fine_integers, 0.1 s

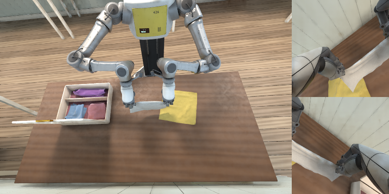R 640 -132 188, -1 0 -100, 100 0 -1, 0, tips 17 42 135, 26 53 135, 7 54 136, -11 51 132. L 636 68 188, -1 0 -100, -100 0 1, 0, tips 17 -44 135, 23 -57 136, 7 -54 136, -11 -51 131. Base. Camera 997 13 999, -44 -7 -89, 2 100 -9
63995,-13216,18829,-22143,-22197,140,0,1699,4175,13526,2646,5279,13533,662,5427,13650,-1132,5133,13159,63555,6834,18774,22161,-22180,-187,0,1734,-4350,13451,2300,-5682,13639,670,-5399,13566,-1127,-5130,13133,0,0,0

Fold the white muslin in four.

66209,-15227,18812,-22164,-22211,83,0,2041,6764,12506,2159,3998,12967,580,4520,13179,-1133,5183,13156,65853,4581,18837,22152,-22222,-45,6,1969,-6579,12501,2126,-4077,12981,602,-4683,13207,-1128,-5172,13122,-1,-8,-1
